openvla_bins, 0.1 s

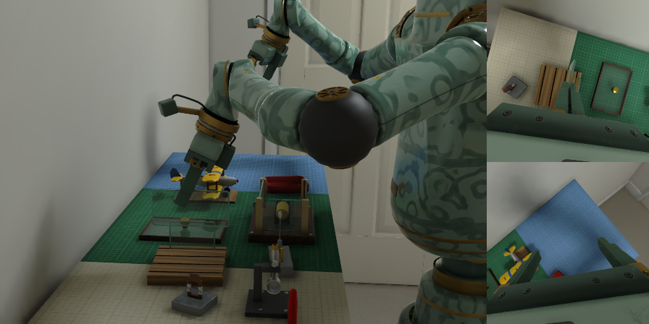R 25 -200 1565, -40 80 44, 51 -20 84, 110. L -101 59 1005, -42 88 23, 4 -23 97, 2. Base. Camera 429, 1 -97 -25

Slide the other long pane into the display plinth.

128 128 128 128 128 128 255 134 119 131 128 140 130 1 128 128 128
